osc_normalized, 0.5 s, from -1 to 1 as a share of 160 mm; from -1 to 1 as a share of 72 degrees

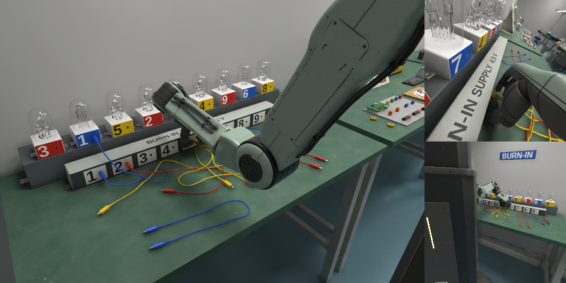R 528 -361 24, 20 -14 -97, -58 -82 0, 15, tips 22 32 128, 23 79 130, 8 53 82, -13 49 74. Base. Camera 136 427 554, 34 -79 -51, -92 -39 0

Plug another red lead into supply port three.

[-0.004, 0.003, 0.005, 0.000, 0.000, 0.000, 0.79, 0.003, 0.009, 0.000, 0.003, -0.006, 0.001, -0.002, -0.012, 0.031, 0.000, 0.003, 0.017, 0.000, 0.000, 0.000]
